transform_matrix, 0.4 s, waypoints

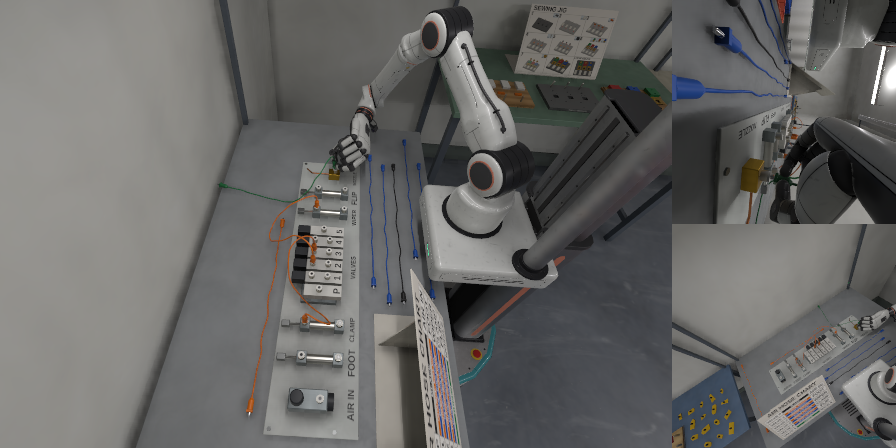R 464 -254 70, 75 42 -51, -43 90 12, 0, tips 24 50 154, 26 77 157, 9 64 89, -15 61 79, -31 60 72. Base. Camera 460 617 903, -2 -60 -80, -100 -5 6
matrix: -0.510 -0.428 0.746 0.464 -0.133 0.896 0.424 -0.254 -0.850 0.117 -0.514 0.070; gripper: 0.000; thumb: 0.024 0.050 0.154; index: 0.026 0.077 0.157; middle: 0.009 0.064 0.089; ring: -0.015 0.061 0.079; little: -0.031 0.060 0.072
base: 0.000 0.000 0.000

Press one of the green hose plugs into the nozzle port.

matrix: -0.511 -0.429 0.745 0.461 -0.132 0.896 0.425 -0.255 -0.850 0.119 -0.514 0.066; thumb: 0.028 0.072 0.143; index: 0.031 0.056 0.144
